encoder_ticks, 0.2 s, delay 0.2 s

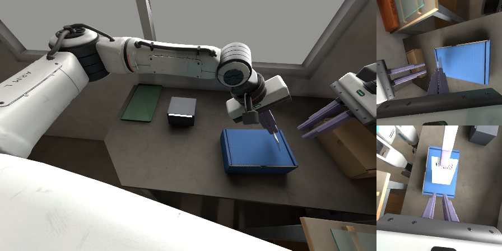R joints 94 54 -91 89 107 -87 -70, 485 -253 915, -7 27 -96, 96 27 0, 22. L joints 89 16 -90 99 81 -50 -78, 453 -146 930, 17 -62 -77, -21 74 -64, 0. Torso joints 312. Base. Head 17 53. Camera 141 22 1273, 58 18 -80, 30 -96 0
3116,2661,1018,3066,3269,1059,1249,22,3057,2234,1025,3180,2974,1473,1158,0,312,0,0,2048,2243,2649

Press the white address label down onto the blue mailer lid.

3112,2659,1017,3072,3266,1065,1257,22,3044,2234,1016,3180,2958,1484,1161,0,312,0,0,2048,2243,2649
